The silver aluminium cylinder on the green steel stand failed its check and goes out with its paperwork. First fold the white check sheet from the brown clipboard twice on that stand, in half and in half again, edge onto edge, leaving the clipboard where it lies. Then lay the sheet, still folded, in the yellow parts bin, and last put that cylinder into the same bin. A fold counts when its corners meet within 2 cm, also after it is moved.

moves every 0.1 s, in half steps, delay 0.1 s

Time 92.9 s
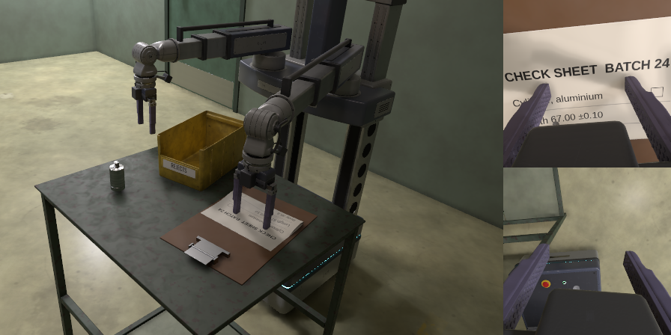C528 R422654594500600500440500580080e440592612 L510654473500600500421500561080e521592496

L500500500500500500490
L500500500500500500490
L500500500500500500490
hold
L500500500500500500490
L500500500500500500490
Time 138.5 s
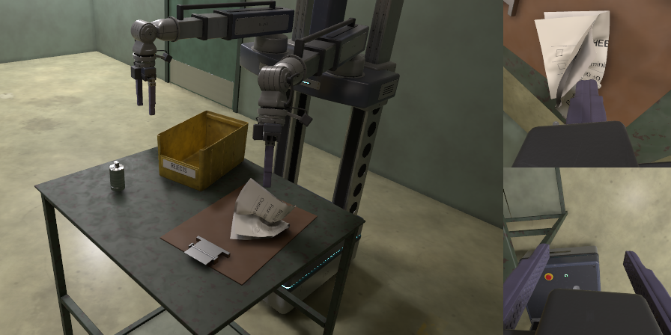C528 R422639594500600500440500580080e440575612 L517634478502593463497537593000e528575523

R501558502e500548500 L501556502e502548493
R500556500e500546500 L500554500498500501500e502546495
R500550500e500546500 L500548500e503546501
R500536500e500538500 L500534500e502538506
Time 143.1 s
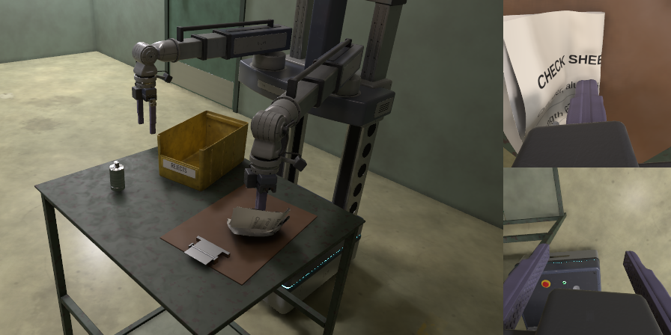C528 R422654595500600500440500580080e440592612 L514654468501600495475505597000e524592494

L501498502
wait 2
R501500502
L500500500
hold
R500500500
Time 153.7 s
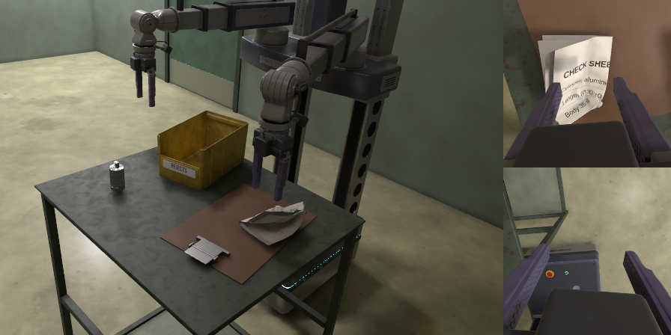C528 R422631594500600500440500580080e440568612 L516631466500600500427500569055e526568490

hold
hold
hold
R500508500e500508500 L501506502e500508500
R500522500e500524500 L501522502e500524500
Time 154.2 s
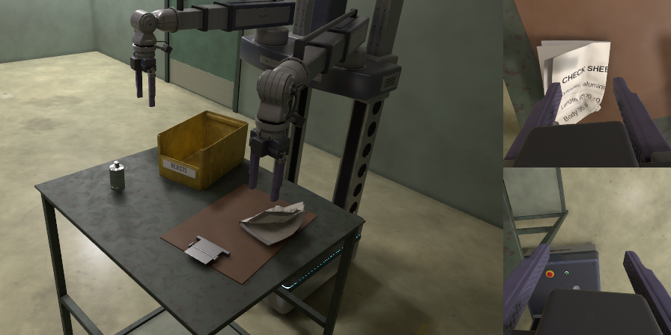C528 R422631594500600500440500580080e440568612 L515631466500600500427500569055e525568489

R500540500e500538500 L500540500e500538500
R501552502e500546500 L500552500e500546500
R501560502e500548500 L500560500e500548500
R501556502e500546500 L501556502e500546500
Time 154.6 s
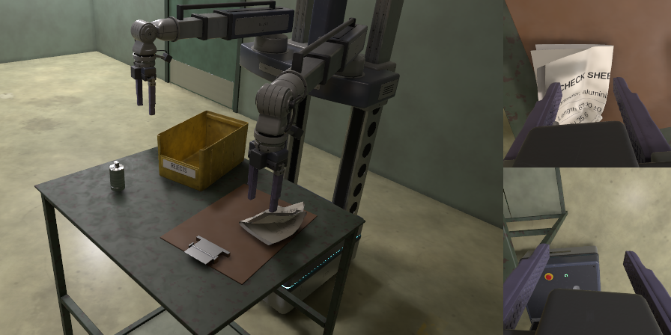C528 R422639594500600500440500580080e440575612 L515639466500600500427500569055e525575489

R501556502e500546500 L501556502e500546500
R500558500e500546500 L501558502e500546500
R500552500e500546500 L498550501e500546500
R500540500e500542500 L498538501e500542500
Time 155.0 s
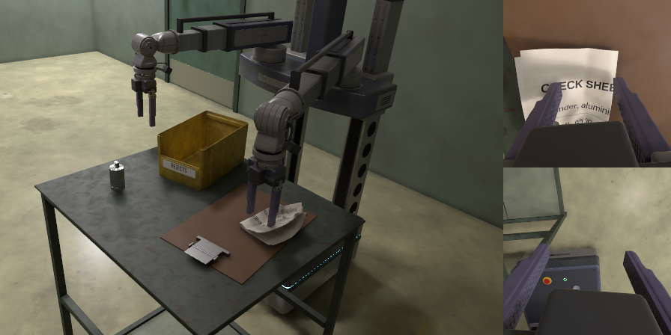C528 R422649594500600500440500580080e440585612 L515649466500600500427500569055e525585489

L501518502
L501502502
hold
hold
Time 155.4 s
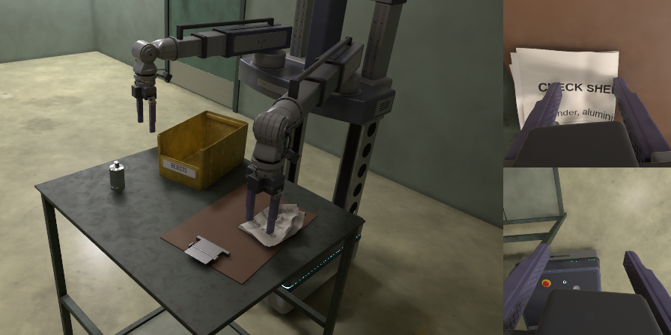C528 R422653594500600500440500580080e440590612 L514653466500600500427500569055e525590489

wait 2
R501502502 L501500502
R501504502 L501504502
R501506502 L500504500
R500504500 L500504500
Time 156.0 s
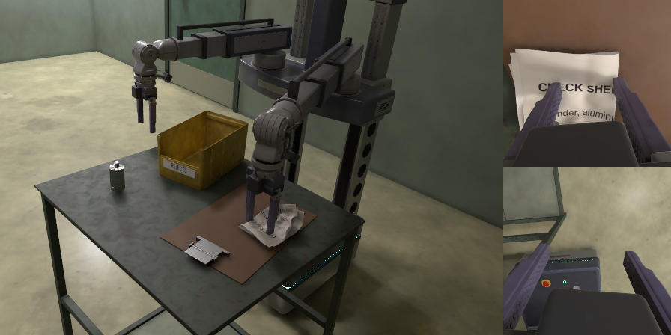C528 R422654594500600500440500580080e440591612 L514654466500600500427500569055e524591489

R500504500 L500504500
R500498500 L500496500
hold
R500496500 L500496500
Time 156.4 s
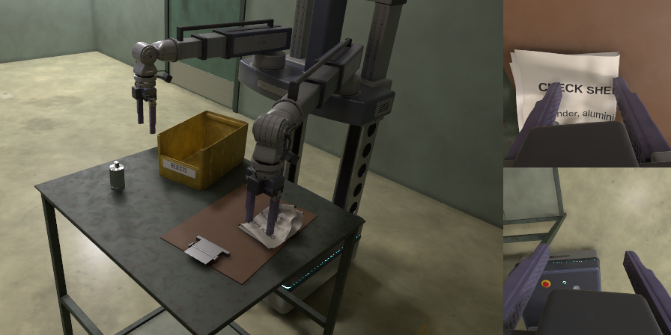C528 R422654594500600500440500580080e440591612 L514654466500600500427500569055e524591489

hold
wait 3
R501500502 L500500500
hold
hold
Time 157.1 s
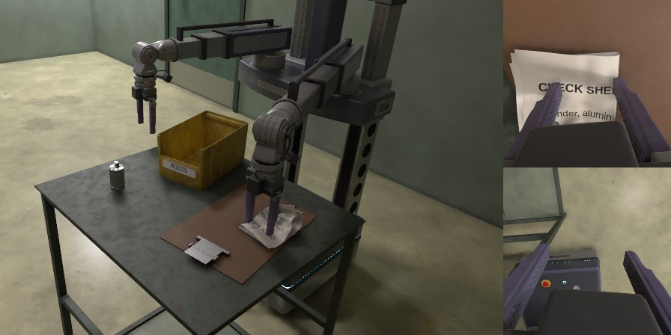C528 R422654594500600500440500580080e440591612 L514654466500600500427500569055e524591489

R500498500
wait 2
R500496500 L501496502
R500486500e500488500 L501486502e500488500
R500470500e500472500 L500470500e500472500
R501454502e500460500 L500454500e500460500
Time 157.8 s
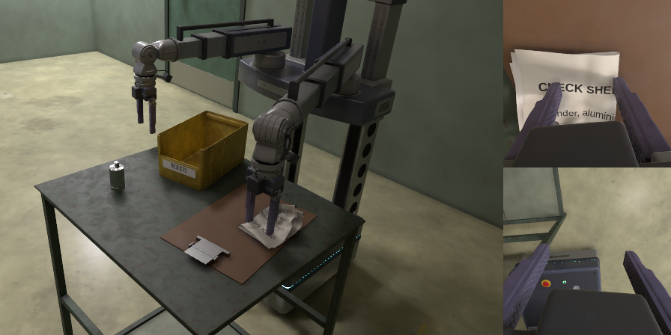C528 R422653594500600500440500580080e440591612 L514653466500600500427500569055e525591489

R501442502e500454500 L501442502e500454500
R501438502e500452500 L501438502e500452500
R500438500e500454500 L500438500e500454500
R500446500e500454500 L500444500e500454500
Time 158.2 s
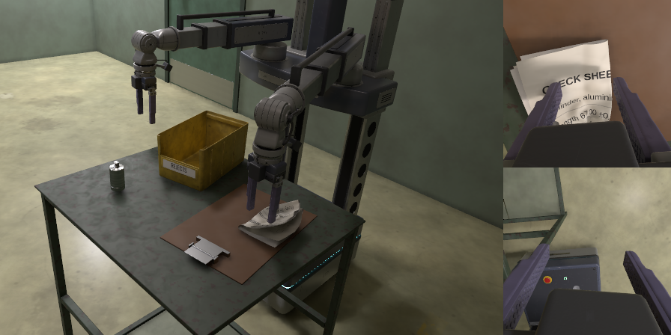C528 R422644594500600500440500580080e440581612 L514644466500600500427500569055e525581489

R501460502e500462500 L501458502e500462500
R501478502 L501478502
hold
hold
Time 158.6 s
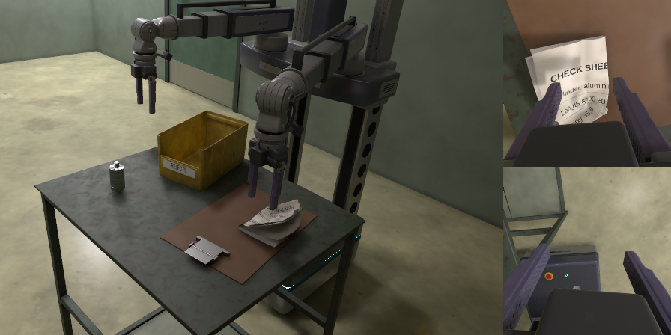C528 R422636594500600500440500580080e440574612 L515636466500600500427500569055e525574489

hold
hold
L512498511500502500504
L529498522500504500511
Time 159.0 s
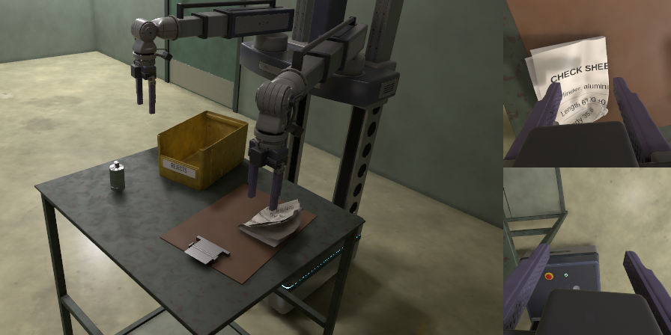C528 R422637594500600500440500580080e440574612 L515637466500600500427500569055e525574489

L544496534500504500500
L551496537500506500515
L545498533500506500500
L535498526500504500500
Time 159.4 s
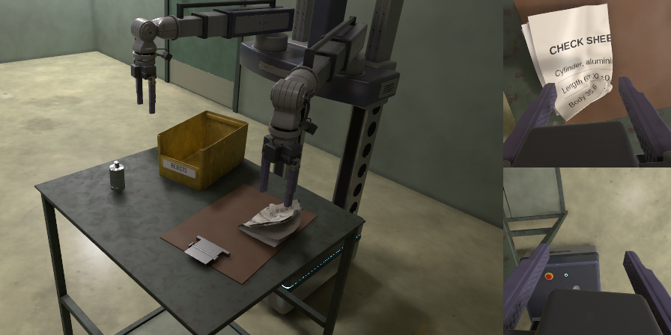C528 R422636594500600500440500580080e440574612 L524637472500600500430500571070e532574495

L520498514
hold
hold
hold
R503498473494492508500 L499498498501508502500
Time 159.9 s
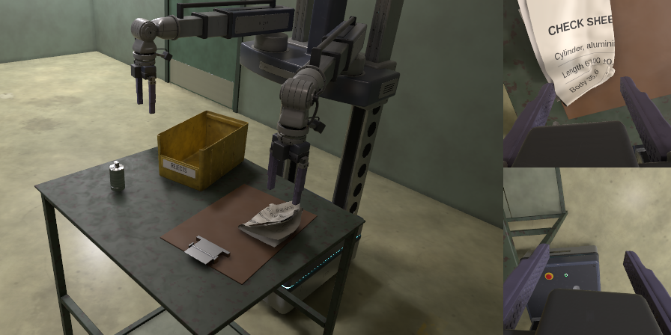C528 R422637594500600500440500580080e440574612 L527637475500600500431500572070e536574498

R507496440484482516497 L499498496503516503500
R511490409477472525500 L500498494505524507500
R514484389471466531494 L499498492505528509500
R517474378464464532500 L497496492506530511500
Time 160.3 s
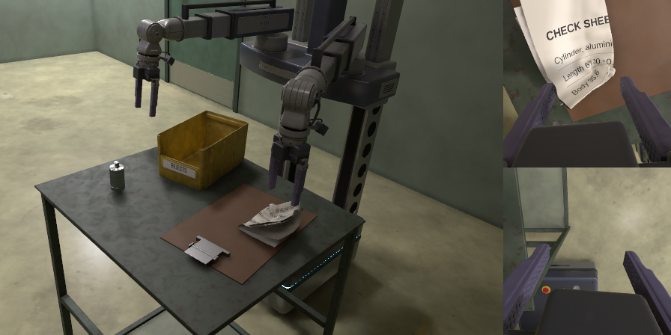C528 R423636583490599490432500573080e446574608 L527637474498600502438497579070e537574496

R518464375461462528500 L497496492506532511500
R523458379462462526500 L497494492506532511500
R531456383463462521497 L499494492506532511500
R540458384467462516500 L499494492504532511500
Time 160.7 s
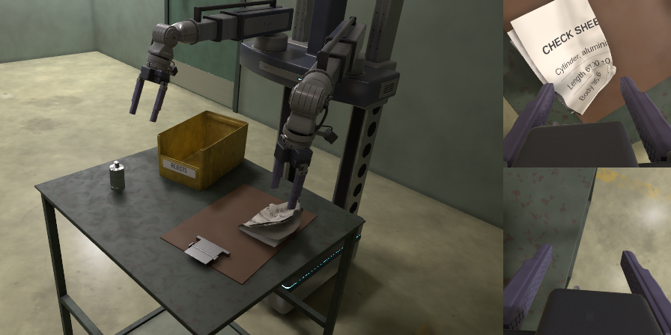C528 R427630558477589462415500552074e457574602 L526636472491599508458489590070e540574491

R550460387470462512500 L497494492504532511500
R559462390474462509500 L497494492502532512500
R567466394479460505497 L499492492502530512500
R574472396482460502500 L499492492503530514500
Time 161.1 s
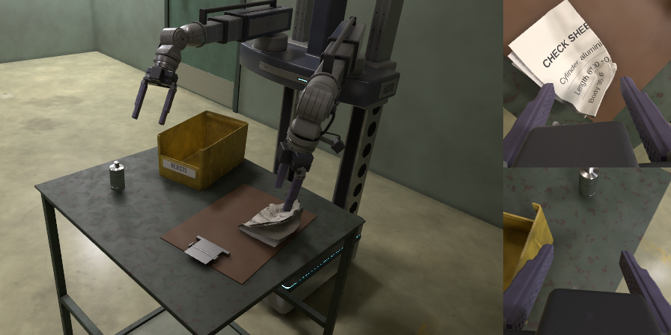C528 R437622534482577439404500527071e461574594 L526635470486598513481484597070e542574486

R578478403485462501500 L497492491503530514500
R585482404489462500500 L497490492501532515500
R589486409493462498500 L499490492501530515500
R592490411496462499500 L499490492501530515500
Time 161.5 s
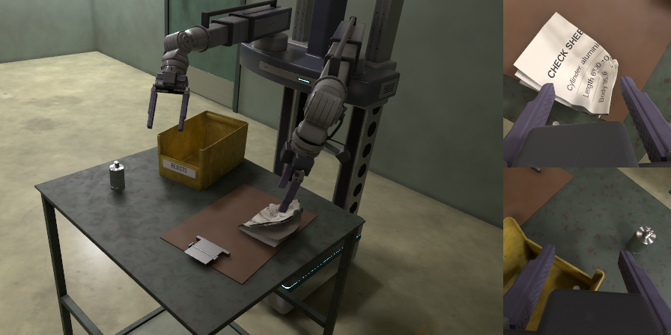C528 R453618513500570429400500500068e465574580 L526634468480596519505482598070e545574480

R595494414497462499497 L499490492501530515500
R596496416500462500500 L497488492499530515500
R596498418500462500500 L497488492500530517500
R597502419503460501500 L497488492500530517500
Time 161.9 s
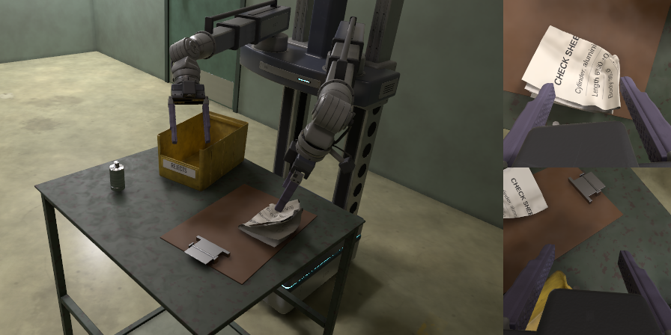C528 R473617495520569430404500473068e470574561 L525633466474593524528483595070e548574475

R598508423505460502500 L499488492498528518500
R596516430510462505500 L497486492498528518500
R593522440513464508500 L497486492498528518500
R585530458520466514500 L497486492498528518500
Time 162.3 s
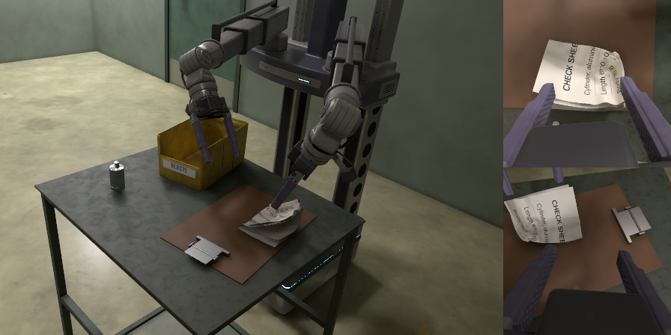C528 R493619478536572441415500447065e478574539 L525631464468590530549489586070e550574470

R577536473523470517500 L498486494496528518500
R564532482521476518500 L498486494497524516500
R545522490515482514500 L499488496498516511500
R522510497507490508500 L500492500498508507500
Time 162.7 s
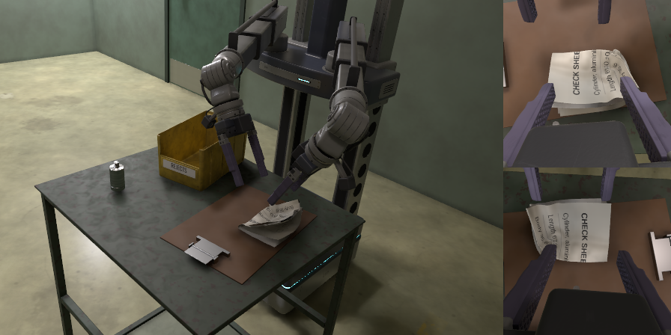C528 R510627470538584461429500430065e490574520 L525628462464586535566498575070e552574465

L499494503
hold
R501496502
hold
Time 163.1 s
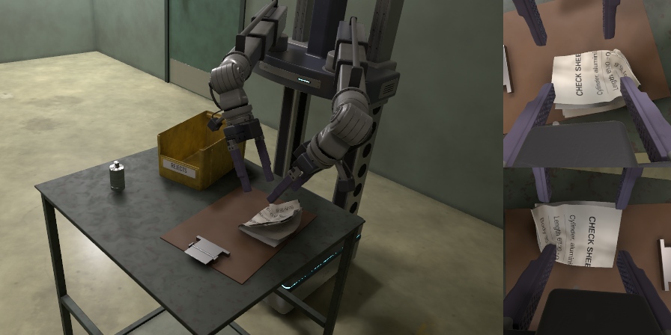C528 R513628470537587466432500427065e494574516 L525628462462586535568500573070e553574465

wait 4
L499496504
R499498503500502500500
R500498500
R502498499
hold
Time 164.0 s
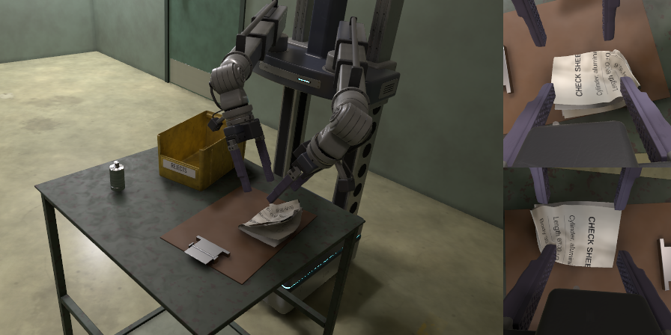C528 R513628470536587465431500428065e494574516 L524628462462586535568500573070e553574465

hold
R501496502
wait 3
R499498503 L501498502
R499506503e499510498 L501506502e499510498
R499522503e499524498 L499520503e499524498
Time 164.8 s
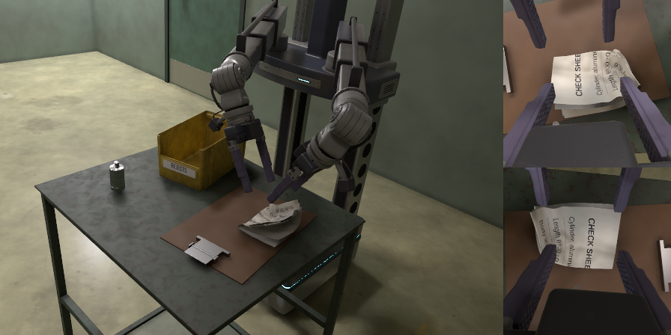C528 R513628469536587465431500428065e494574516 L525628462462586535568500573070e553574465

R501538502e501538497 L499536503e497538499
R501550502e504546494 L499550503e496546501
R501556502e504548492 L501556502e494548502
R499556503e504546492 L501554502e494546502
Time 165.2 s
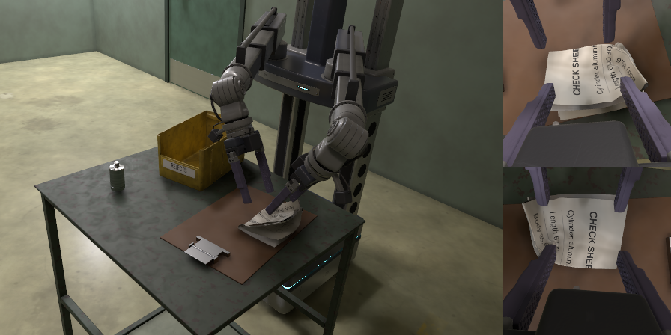C528 R513637469536587466431500428065e495581516 L524636462463586535568500573070e553581465

R499552503e501546496 L501550502e497546499
R499552503e499546498 L499550503e497546499
R499548503e499546498 L499548503503500503497e499546498
R501540502e494546502 L501538502e504546492
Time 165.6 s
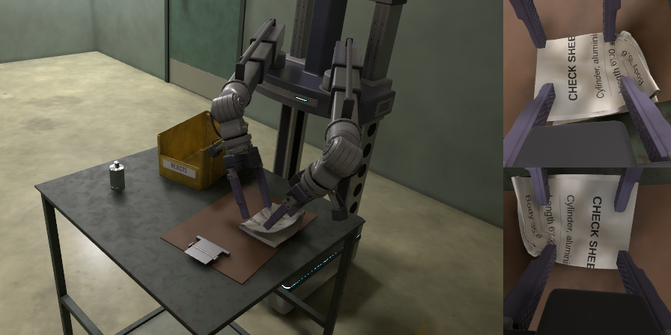C528 R513647469535587466431500428065e495591515 L524647462463586534568500573070e552591465

R501524502e494530502 L501522502e504530492
R500506500499500498497 L500506500500500500496
hold
L498496501500500500503
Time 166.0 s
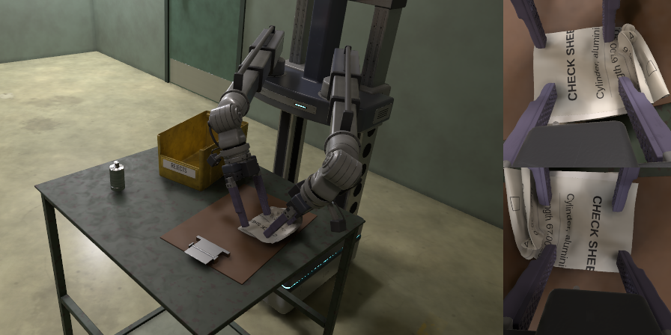C528 R513652469537586466431500427065e494597516 L525651462462585536569500573066e553597464

R499498503 L499496503
hold
hold
hold
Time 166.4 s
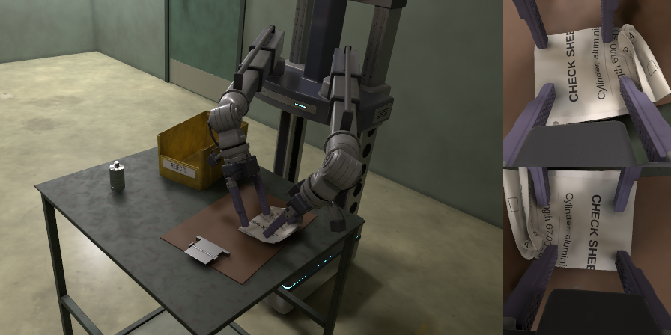C528 R513652469537587466431500428062e494597516 L525651462462585536568500573069e553597464

R499496503500500500503
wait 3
R501498502500500500497
R501500502 L499500503
R501502502 L499502503
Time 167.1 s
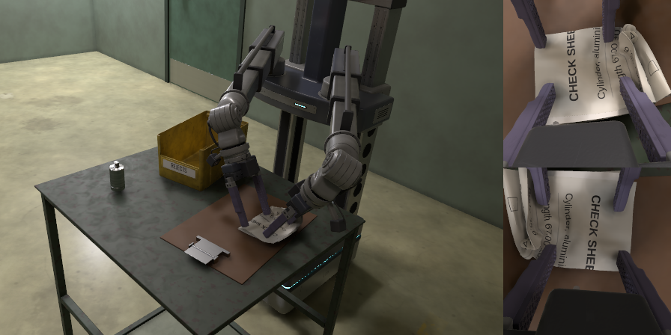C528 R513652469537587466431501428065e494597516 L525651462462585536568500573069e553597464

R499504503498500501496 L499504503
R499504503498500501509 L498504501
R498504501 L500504500
hold
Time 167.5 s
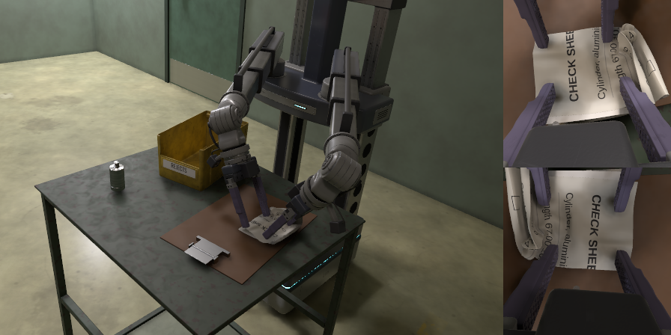C528 R513653470537586465431500428061e494598516 L525652462462585536568499573069e553598464

R499496503500500500500 L498496501
L498496501
hold
R501498502
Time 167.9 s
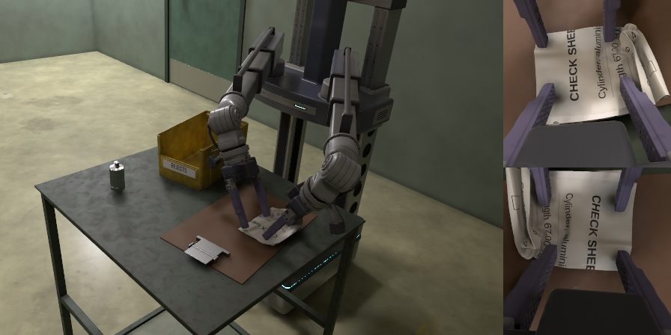C528 R513653470537586465431501428064e494599516 L524652462462585536568499573069e553599464

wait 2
L499498503
R501502502 L499500503
L499502503
R501504502 L501502502
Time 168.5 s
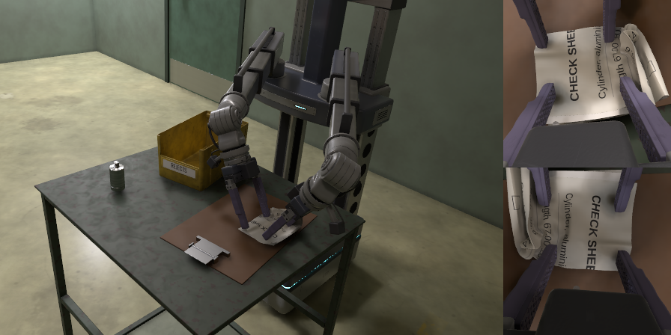C528 R513653470537586465431500428064e494599516 L524653462462585536569499573069e553599464

R498496501 L498496501
hold
hold
R501498502
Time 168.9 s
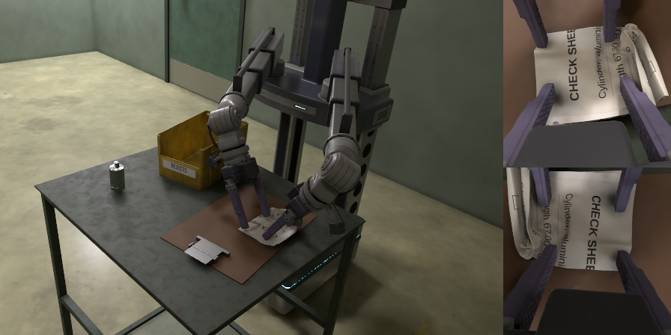C528 R513653470537586465431501428064e494599516 L524653462462585536568499573069e553599464

hold
hold
L501498502
R501500502 L501500502
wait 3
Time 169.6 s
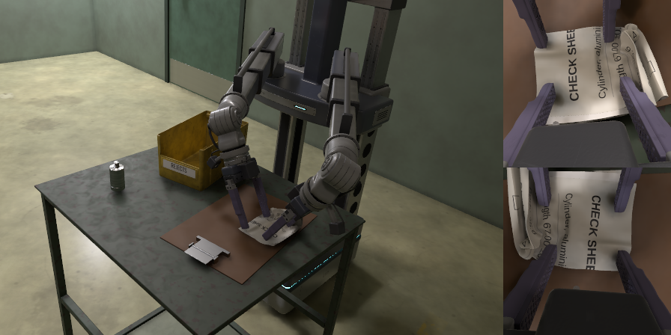C528 R513653470537586465431500428064e494599516 L524653462462585536569500573069e553599464

L498496501501500502500
L499494503
L501496504503500501500
L505496507500500500504
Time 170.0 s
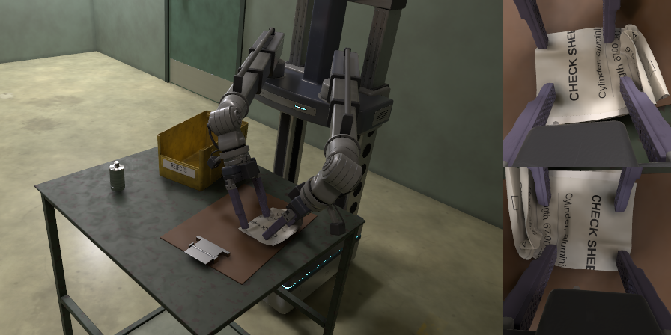C528 R513653470537586465431500428064e494599516 L524652462461585537568500573069e553599464

L507498508500500500500
L510498511500500500507
L512498511
R498500501 L513498512500500500510
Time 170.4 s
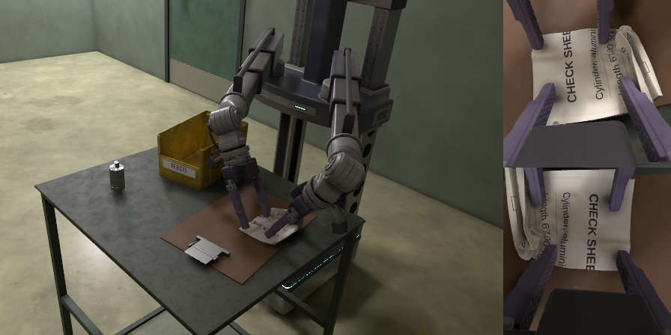C528 R513653470537586465431500427064e494599516 L526652464461584537568500573071e555599465

L513498514
L513498514
L512498511
L510498509
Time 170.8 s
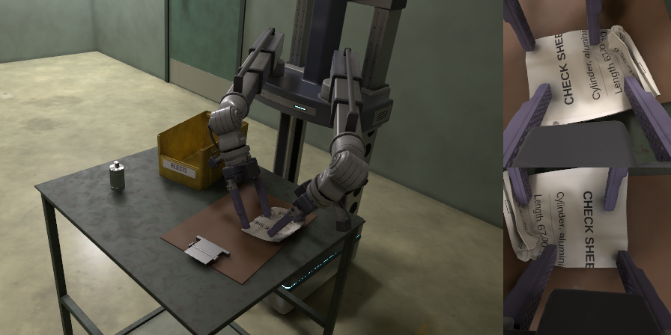C528 R514653470537586466431501427064e494599516 L528652466461584537568500573078e557599467

hold
hold
hold
L499500498
L496500495
